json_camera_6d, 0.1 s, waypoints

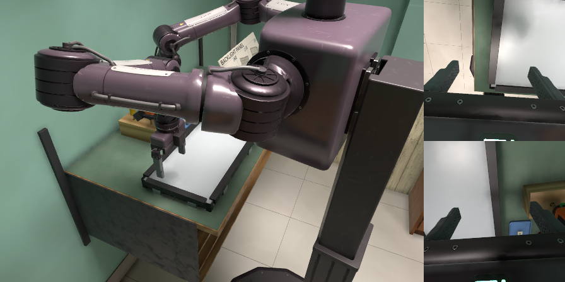R -139 -85 1123, 1 80 59, -90 -26 36, 110. L -120 60 927, 1 81 59, 44 -54 72, 110. Base. Camera 755, -1 -81 -59
{"right": {"position": [-0.139, -0.085, 1.123], "rotation": [-0.438, 0.537, -0.721, -0.899, -0.256, 0.355], "gripper": 0.110}, "left": {"position": [-0.120, 0.060, 0.927], "rotation": [-0.900, -0.251, 0.357, 0.436, -0.536, 0.723], "gripper": 0.110}, "base": [0.000, 0.000, 0.000]}

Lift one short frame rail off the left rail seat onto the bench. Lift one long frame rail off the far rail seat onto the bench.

{"right": {"position": [-0.139, -0.084, 1.124], "rotation": [-0.438, 0.538, -0.721, -0.899, -0.255, 0.356], "gripper": 0.110}, "left": {"position": [-0.120, 0.061, 0.928], "rotation": [-0.904, -0.243, 0.352, 0.427, -0.544, 0.722], "gripper": 0.110}, "base": [0.000, 0.000, 0.000]}
